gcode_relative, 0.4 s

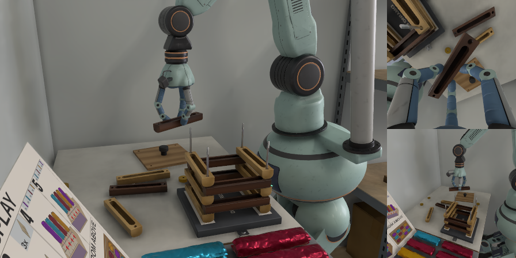R 337 20 190, 0 -1 -100, 44 -90 1, 33, tips 0 -26 146, 21 13 147, -21 13 146. Base. Camera 537 885 444, -26 -92 -31, -96 27 0

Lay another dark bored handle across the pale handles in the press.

G91 G1 X-59.1 Y62.6 Z28.8 A-0.2 B0.1 C-20.0 S18.6
